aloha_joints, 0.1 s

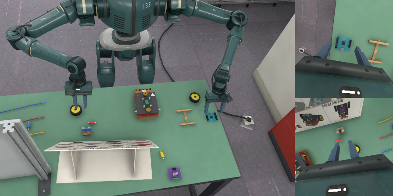R joints 72 65 -75 122 -114 83 62, 445 -274 157, 32 -4 -95, -10 -100 1, 29. L joints 78 71 -101 99 -110 52 34, 490 386 52, 34 -2 -94, -5 -100 0, 73. Torso joints 452. Base. Camera 1108 -184 1194, -53 17 -83, 17 98 9
[1.360, 1.233, -1.758, 1.734, -1.918, 0.899, 0.591, 0.66, 1.252, 1.135, -1.317, 2.123, -1.992, 1.456, 1.075, 0.26, 0.452, 0.000, 0.000, 0.000]

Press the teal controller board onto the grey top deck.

[1.316, 1.184, -1.765, 1.671, -1.939, 0.853, 0.615, 0.66, 1.252, 1.135, -1.317, 2.123, -1.992, 1.455, 1.076, 0.26, 0.452, 0.000, 0.000, 0.000]
